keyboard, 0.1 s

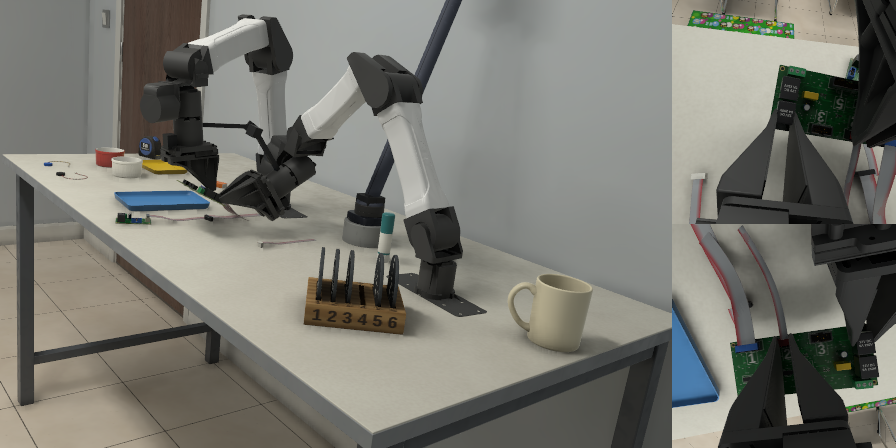R -226 295 1369, 10 99 4, 55 -2 -83, 11. L -191 304 1308, -70 54 -46, -53 3 85, 14. Camera 387, 3 25 97, 99 -11 0

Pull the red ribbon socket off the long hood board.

R> d12 r13 w11 i2 l1 x10 L> d2 f4 s2 k1 l1 x10
